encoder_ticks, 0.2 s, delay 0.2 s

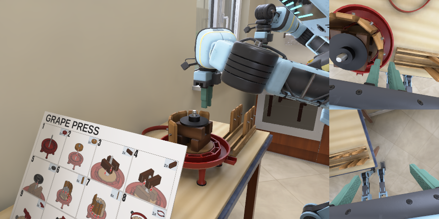R joints 155 46 -91 102 -60 107 -120, 443 -235 1140, 0 0 -100, 0 -100 0, 110. L joints 143 48 -99 103 107 -95 51, 496 250 1017, 0 0 -100, -6 -100 0, 19. Torso joints 367. Base. Camera 149 1008 1264, 55 -78 -31, -82 -57 -1
3809,2577,1008,3211,1360,3270,683,110,3676,2600,924,3225,3265,967,2632,19,367,0,0,2048

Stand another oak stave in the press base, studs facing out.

3779,2664,990,3191,1291,3287,566,110,3631,2485,955,3234,3255,998,2435,30,367,0,0,2048
